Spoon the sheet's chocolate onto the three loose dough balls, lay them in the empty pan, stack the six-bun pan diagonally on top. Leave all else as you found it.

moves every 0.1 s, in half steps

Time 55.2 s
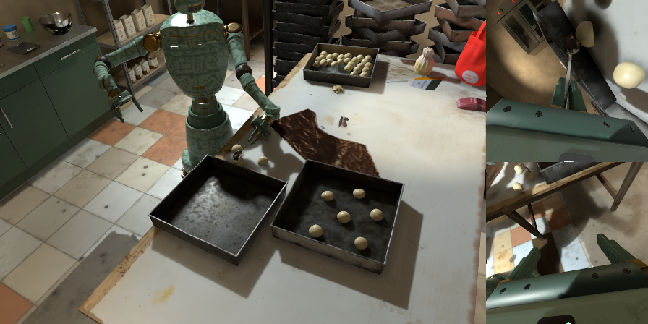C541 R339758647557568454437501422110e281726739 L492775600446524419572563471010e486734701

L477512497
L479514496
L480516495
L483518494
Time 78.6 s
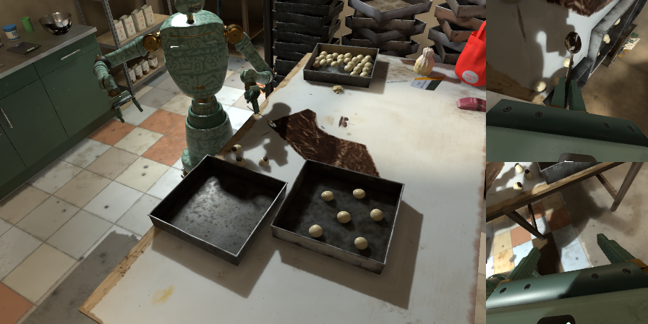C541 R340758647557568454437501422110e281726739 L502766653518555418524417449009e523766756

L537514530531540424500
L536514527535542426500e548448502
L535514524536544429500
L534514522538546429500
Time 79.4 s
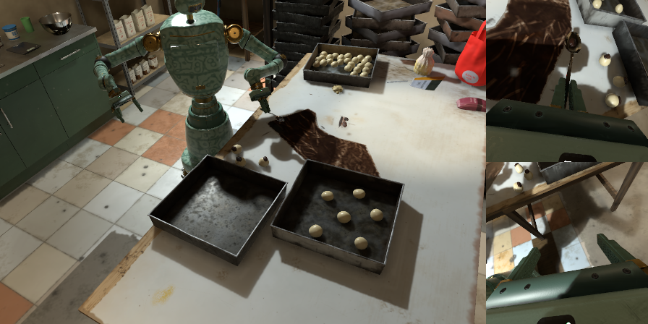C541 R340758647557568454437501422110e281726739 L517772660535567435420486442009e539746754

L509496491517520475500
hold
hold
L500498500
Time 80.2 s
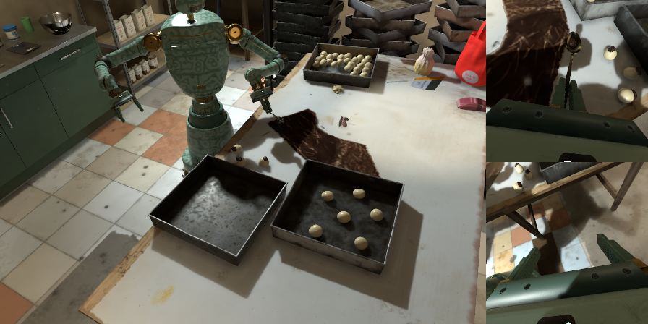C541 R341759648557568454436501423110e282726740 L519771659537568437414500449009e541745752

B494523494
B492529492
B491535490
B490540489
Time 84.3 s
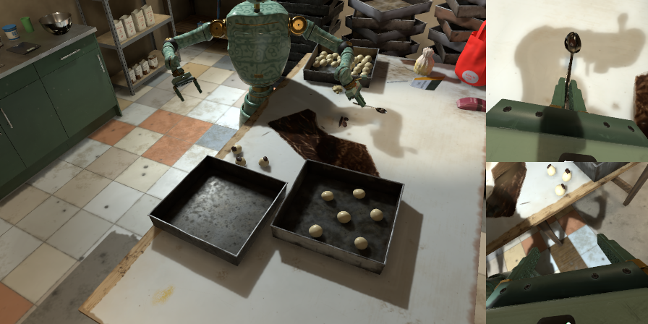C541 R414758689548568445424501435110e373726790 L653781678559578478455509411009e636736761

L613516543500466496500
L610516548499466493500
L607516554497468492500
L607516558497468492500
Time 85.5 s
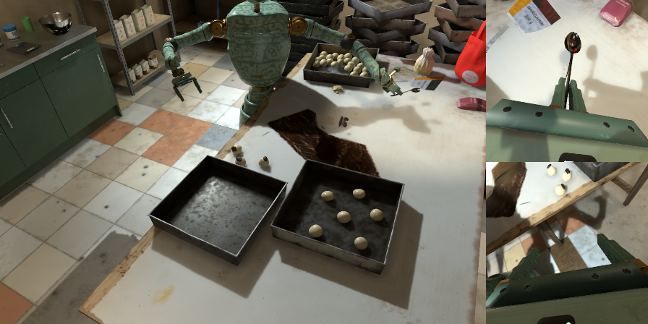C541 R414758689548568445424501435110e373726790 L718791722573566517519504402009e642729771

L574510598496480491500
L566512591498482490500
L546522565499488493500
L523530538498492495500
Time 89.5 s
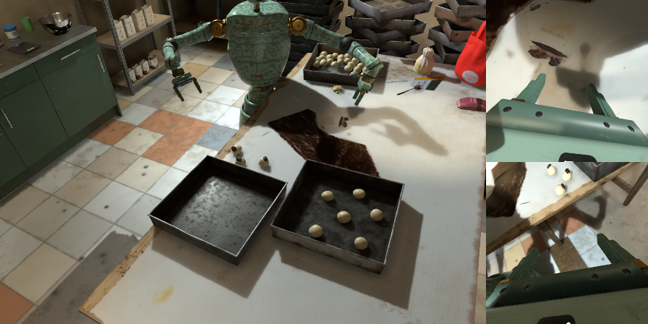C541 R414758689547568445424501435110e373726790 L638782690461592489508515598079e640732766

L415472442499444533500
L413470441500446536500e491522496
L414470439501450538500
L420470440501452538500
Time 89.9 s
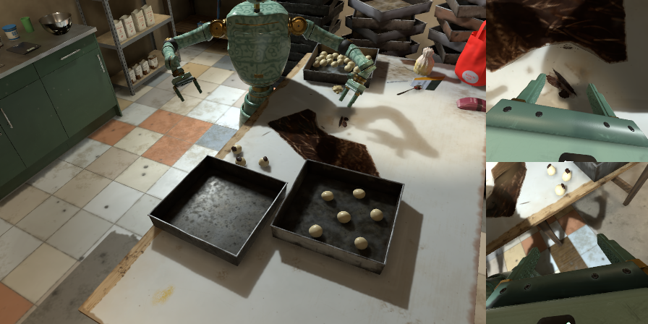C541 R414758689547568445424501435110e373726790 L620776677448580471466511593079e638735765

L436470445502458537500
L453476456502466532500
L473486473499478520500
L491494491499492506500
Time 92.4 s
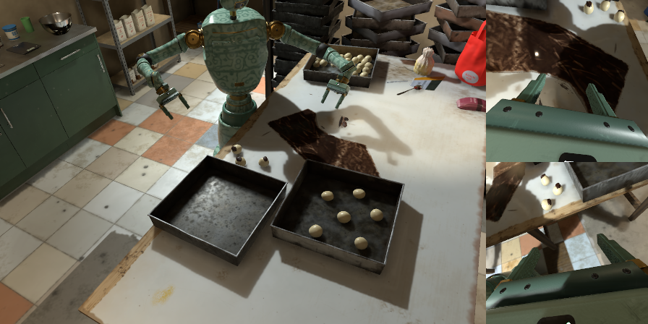C541 R402758646558568456440501420110e340726736 L598771668451568446426500567079e603739766

B527457533
B528456534
B529454535
L500500500 B530452537
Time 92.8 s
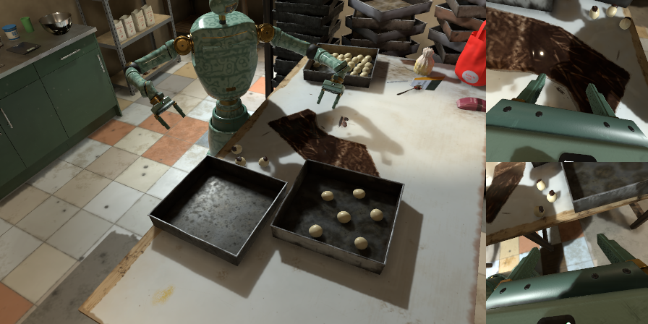C541 R400758625563568462448501415110e330726708 L593771667457568441420500560079e588739765

B531451537
B532450538
B532450539
B532449540
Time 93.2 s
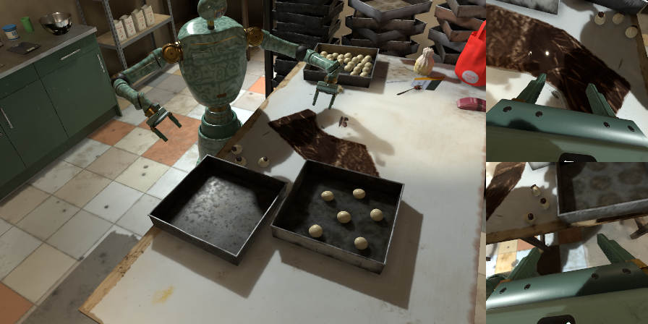C541 R401758601566568470458501409110e321726676 L587771665464568437413500550079e571739762

B533448540
B533448540
B533448540
B534447541
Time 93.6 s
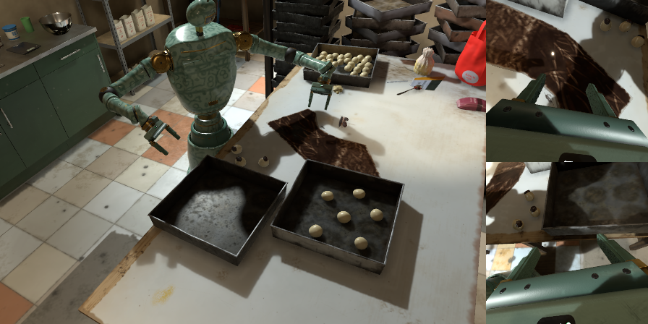C541 R404758577570568478469501405110e316726641 L582771662472568433408500539079e554739757

B534447540
B533447540
B533448540
B533448541
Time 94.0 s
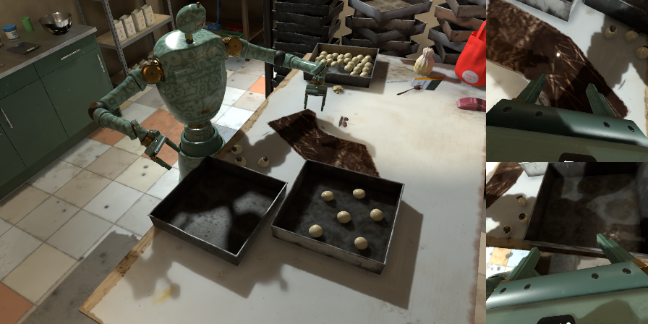C541 R410758552572568487481501402110e315726606 L576771659480568430404500528079e537739750

B533448540
B532449539
B532450538
B531451538
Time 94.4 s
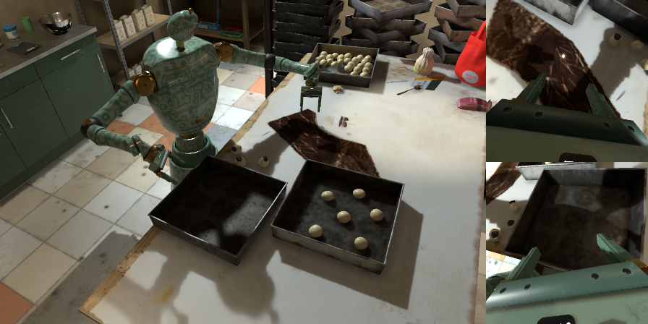C541 R419758530573568495493501400110e318726572 L571771655488568428401500516079e522739741

B530452537
B530453536
B529454535
B528456534
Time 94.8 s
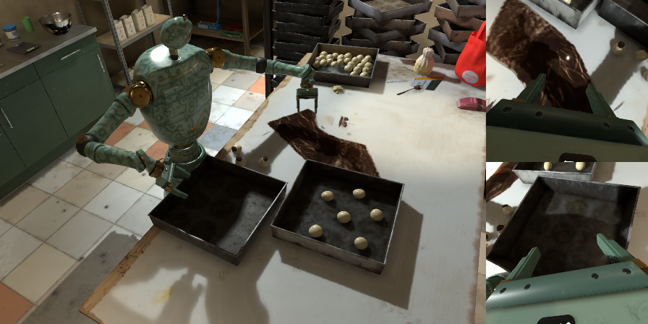C541 R430758510573568503504501400110e325726541 L567771651496568427400500505079e509739731

B527457533
B526459532
B524461530
B523462529
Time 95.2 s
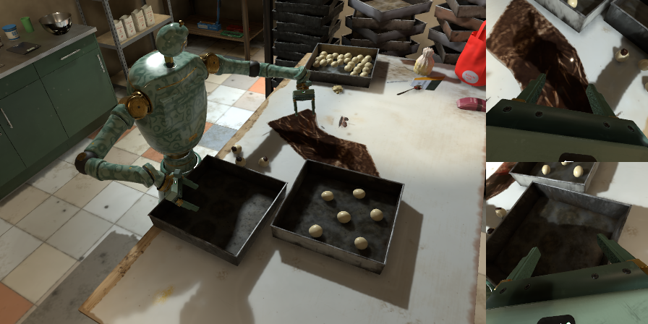C541 R441758494572568510513501401110e333726514 L564771647503568427400500496079e498739721

B522464527
B521466525
B519469524
B518471522
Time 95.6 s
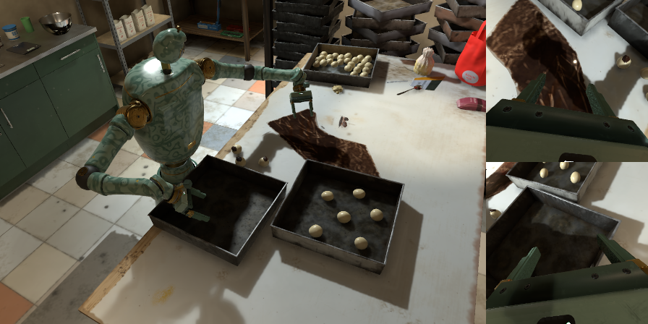C541 R451758481571568516521501402110e342726493 L562771644509568428401500488079e490739712

B516473520
B515476519
B513478517
B512481515
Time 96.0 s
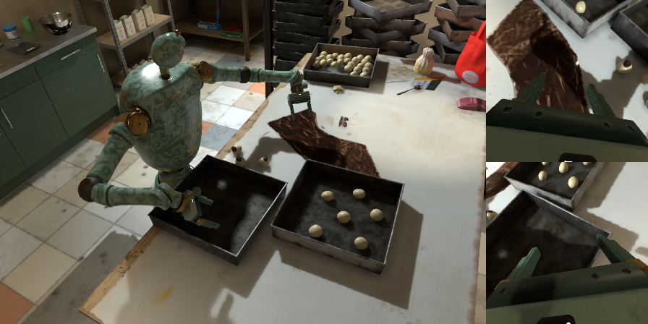C541 R459758473570568520526501404110e349726478 L560771641513568428402500482079e485739706

B510483512
B508486510
B507489509
B505492507
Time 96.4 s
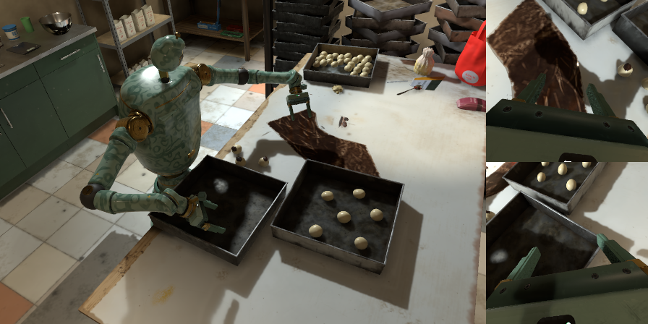C541 R463758468570568522530501404110e354726470 L559771640515568429402500479079e482739702

B503494504
B502496502
hold
hold
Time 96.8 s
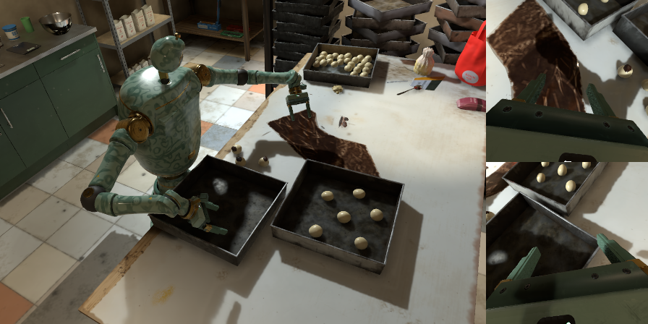C541 R465758466569568523530501405110e355726468 L559771639516568429402500478079e481739700

hold
hold
hold
hold
hold
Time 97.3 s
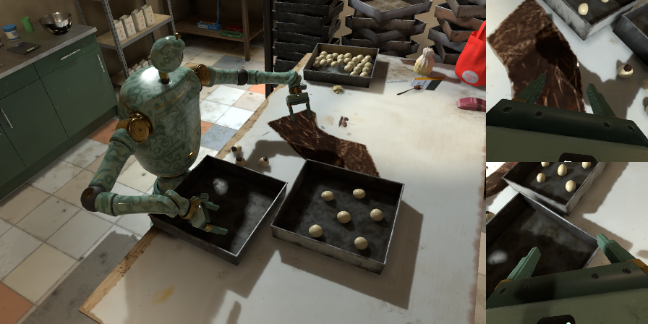C541 R465758466569568523530501405110e355726468 L559771639516568429402500478079e481739700

L500502500e502490505
R500498500e499502497 L500510500e504478513
Re500506496 L499516502e504476518
L499514502e504482515
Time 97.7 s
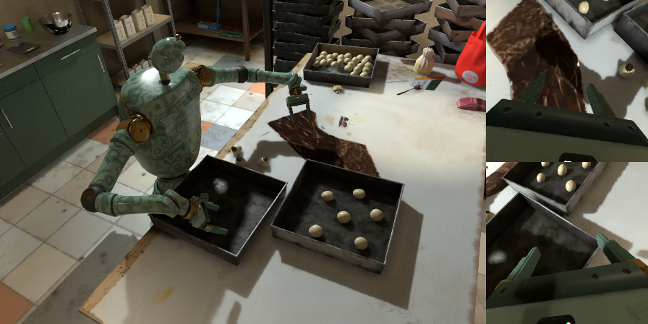C541 R465758466569568523530501405110e355726467 L559773639516568429402500478079e482735702

Le502486510
hold
hold
L498498499
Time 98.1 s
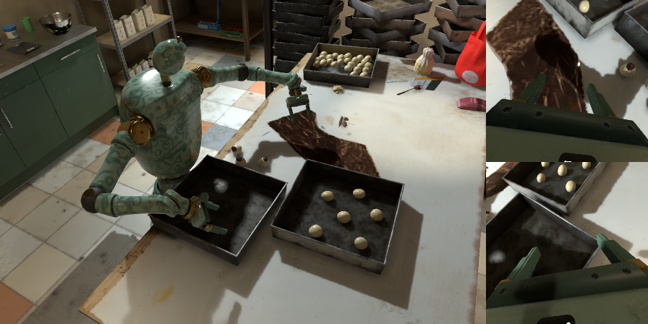C541 R465758466569568523530501405110e355727467 L559774639516568429402500478079e482734704

hold
L498498499498502499500
L484496492490518497500
L464496482480538495500
L442498473475550492500
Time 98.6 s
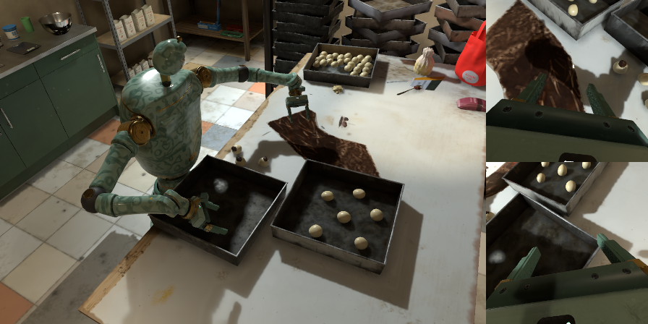C541 R465758466569568523530501405110e355727467 L556773637507563422400501492079e483736702

L422504468473554491500
L406506464476552490500
L398512462481548488500
L390514465489542490500
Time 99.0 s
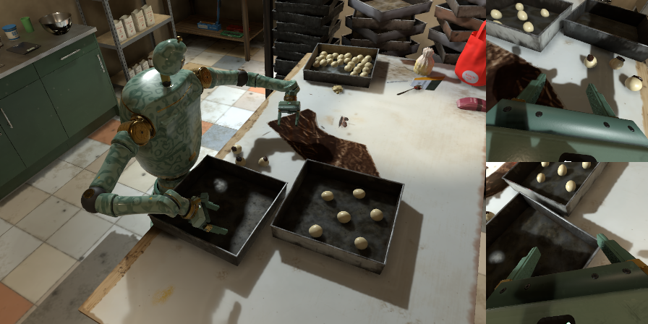C541 R465758466569568523530501405110e355727467 L537775630481550415405511528079e480741702

L384518469496538491500
L380518476503536490500
L379520482510534494500
L380520489516532495500
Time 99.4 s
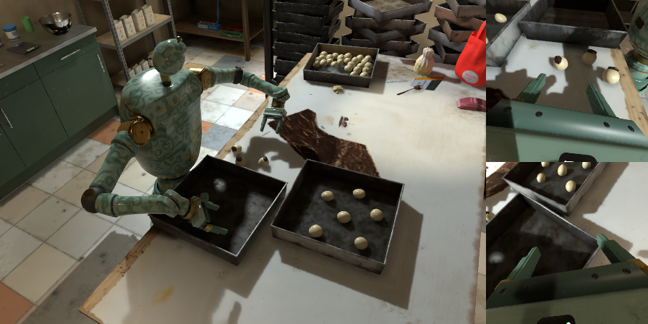C541 R465758466569568523530501405110e355727467 L512779624462552424416516552079e475739708

L380520494520530496500
L379520500523526498500
L383520506526524497500
L399520510526522497500
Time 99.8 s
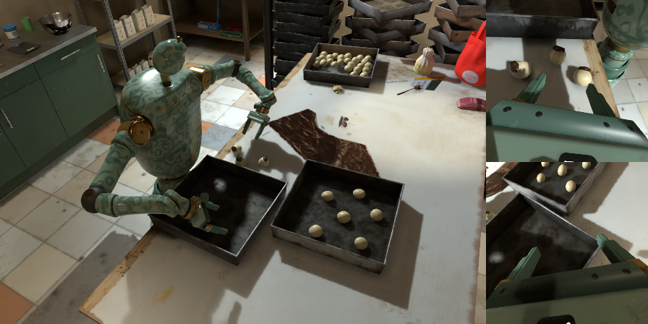C541 R465758466569568523530501405110e355727467 L487784624451564442429508569079e473730712

L419518511523518498500
L452512507515510501500
L482504504506504501500
hold
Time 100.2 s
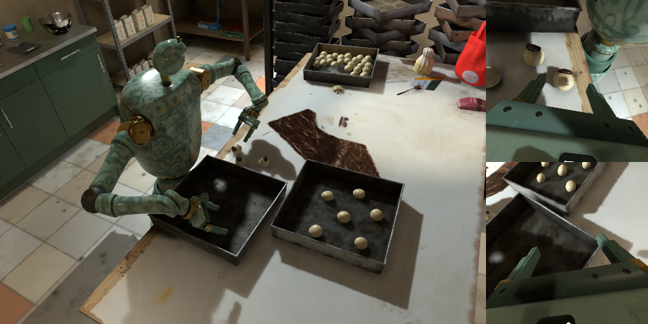C541 R465758466569568523530501405110e355727467 L476787625447571454435500576079e473729712

hold
L495522493
L490544488e489556486
L491552487
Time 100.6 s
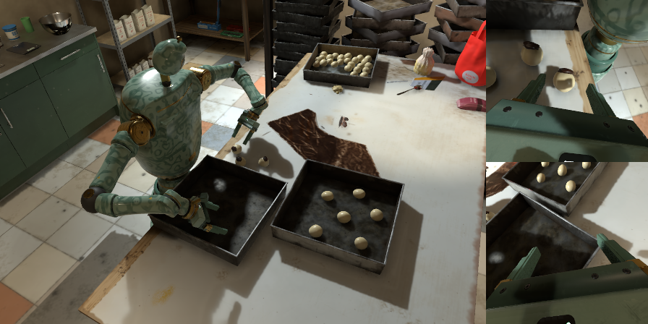C541 R465758466569568523530501405110e355727467 L475791624446571454435500576079e472735711

L492548489
L490538488
L491530491
L494516495
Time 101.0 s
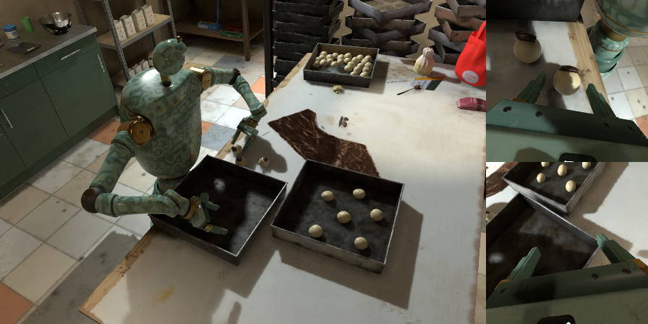C541 R465758466569568523530501405110e355727467 L474800621446570454435500576079e470743709

hold
hold
L499500502500500500464
hold
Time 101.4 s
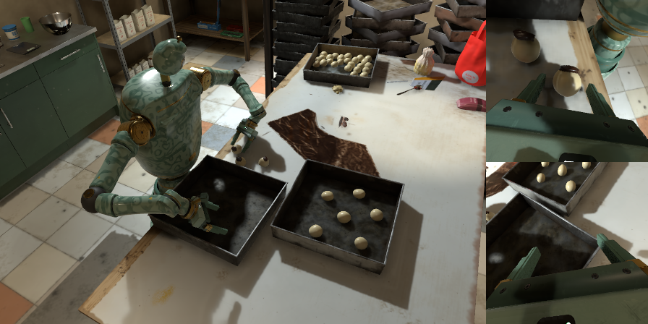C541 R465758466569568523530501405110e355727467 L473801621446571454435500576074e470743709

hold
L500498500500500500496
hold
hold
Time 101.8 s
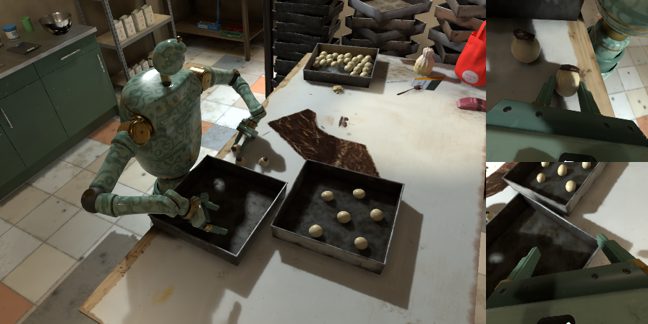C541 R465758466569568523530501405110e355727467 L473801621446571454435500576042e470743709

L500496500
L500478500
L500458500
L500442500
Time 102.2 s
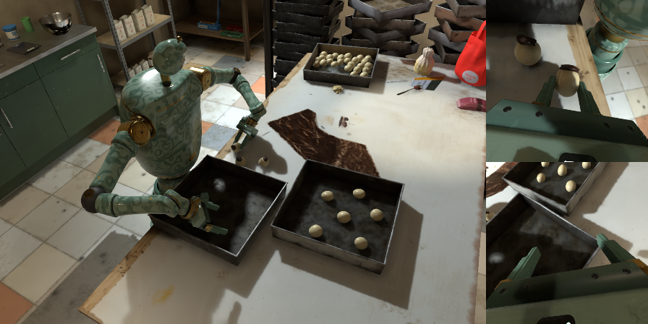C541 R465758466569568523530501405110e355727467 L473796621447571454435500576042e471740709

L500440500
L500462500
hold
L497498501
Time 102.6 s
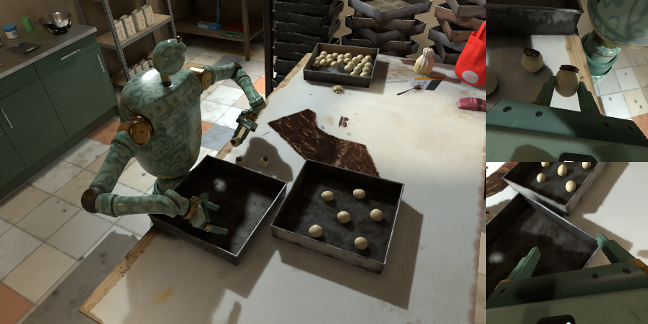C541 R465758466569568523530501405110e355727467 L473788621447571454435500576042e473734711

hold
L500494496
L503470472496498503500
L503446441490496506500
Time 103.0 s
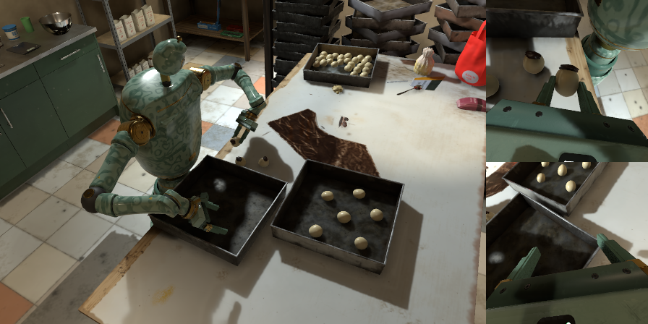C541 R465758467569568523530501405110e355727467 L473786619446570453434501575041e473736710

L505440411487494507500
L506446386487492507500e537582422
L506456376487492507500e540584402
L506464371489492508500e541572391
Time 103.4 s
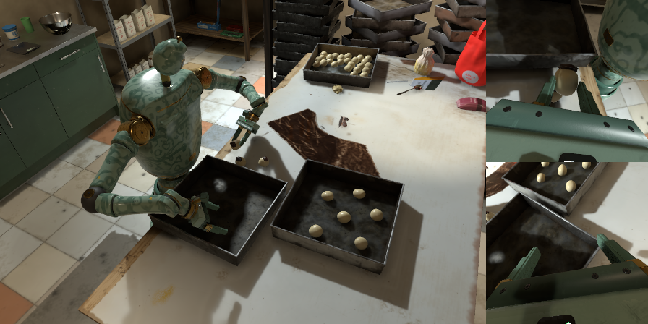C541 R465758466569568523530501405110e355727467 L475775596445562445431503572041e481751695

L505472370490492506500
L502478367490492506500
L502482367493490505500
L502488367494490504500e516532378
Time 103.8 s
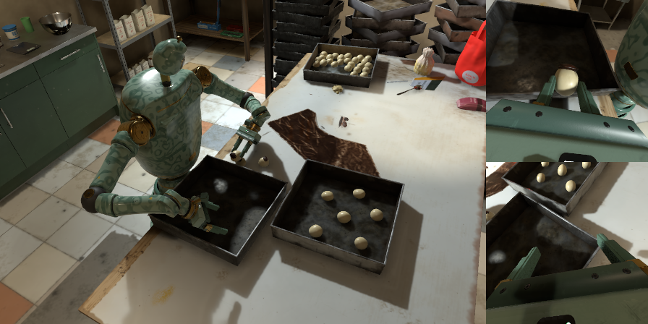C541 R465758466569568523530501405110e355727467 L476769568445556438427504568041e489760669

L502494367496490503500e506526377
L500498366498490504500e499516377
L499504368500488500500e495506381
L497512369503488499500e489498383
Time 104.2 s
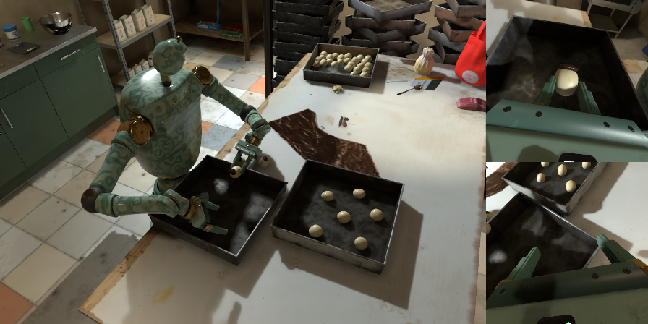C541 R465758466569568523530501405110e355727467 L476769540448555434423503564041e490763642

L496520370506486496500e482490384
L497528373509486496500
L496538379513484493500
L496548388518484491500
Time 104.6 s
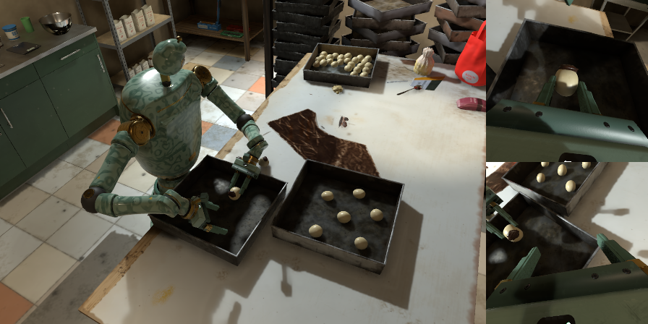C541 R465758466569568523530501405110e355727467 L475774512455561434418501557041e486759617

L496564415519484489500
L498580445517486488500
L502586474
L503582495504496497500
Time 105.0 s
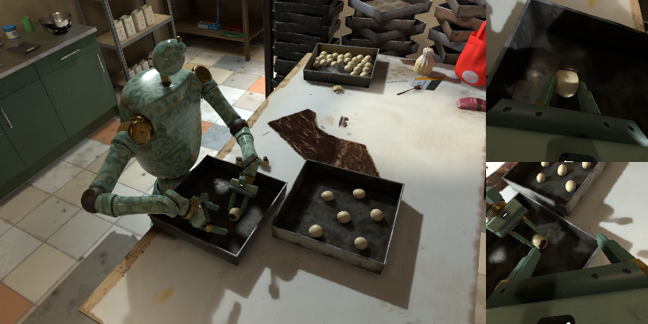C541 R465758466569568523530501405110e355727467 L474789498464570439414500550041e478755603

R499500502 L503568504
L503548504
L499524502
L499508502500498500531
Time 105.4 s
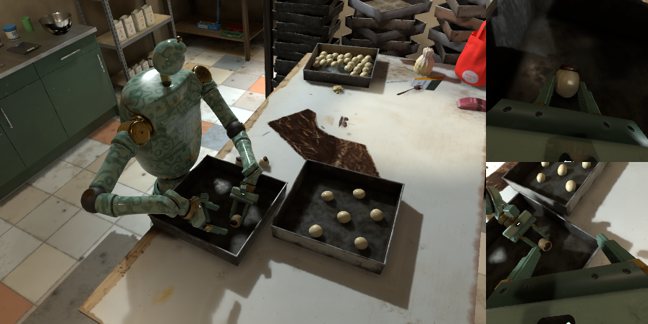C541 R465758466569568523530501405110e355727467 L474799499465571439413500550041e475758602

hold
hold
hold
L501494503
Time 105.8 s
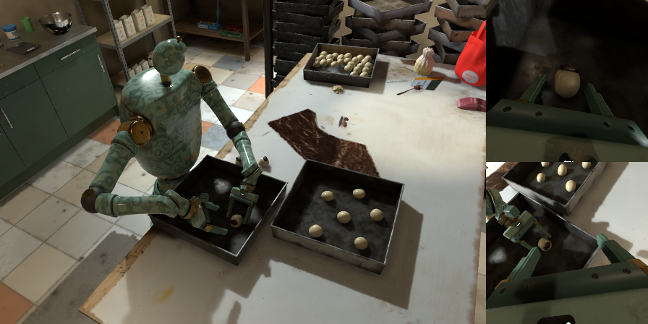C541 R465758466569568523530501405110e355727467 L474800499465571438413500549072e475758603

L506474510
L511450519
L515432528498502499500
L518424536497506501500
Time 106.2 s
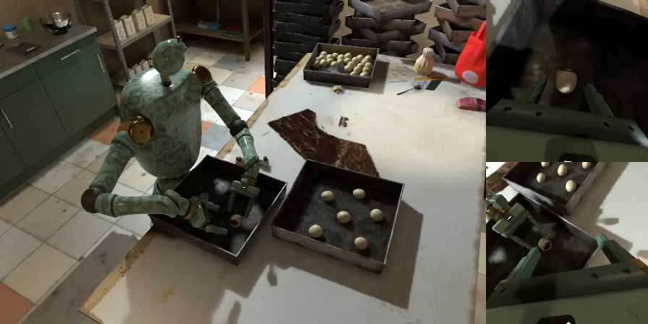C541 R465758466569568523530501405110e355727467 L476791502466571438413500549072e480758607

L530428556492512503500
L544438578489518504503
L553452596489520504500
L554462606492518503500
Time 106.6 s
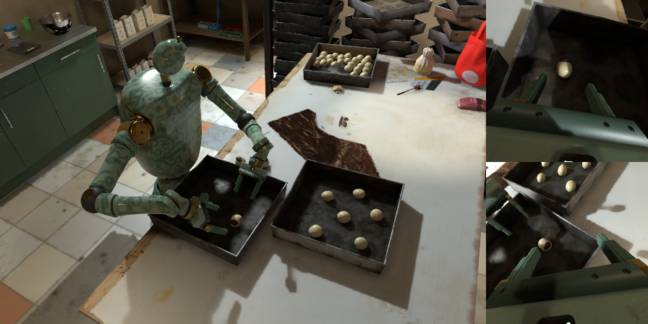C541 R465758467569568523530501405110e355727467 L485777518458566438419503558075e489757620

L553472612493516501500
L554480615495516502500
L551488617497516501500
L549494621500514500503e517492587
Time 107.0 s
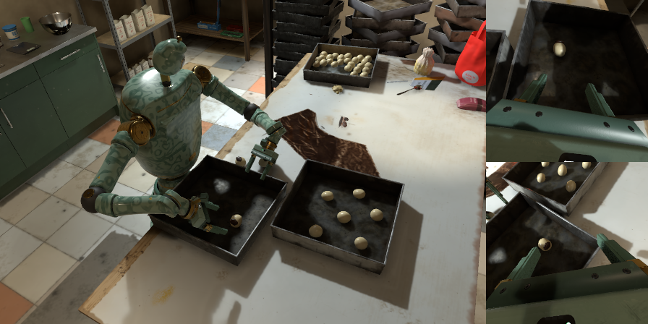C541 R465758466569568523530501405110e355727467 L496773542451564440425505566075e496756639

L545500624502512501500e510492588
L543506624503510499500e507488589
L538512624504510500500e503484589
L534520624507510499500e497484586
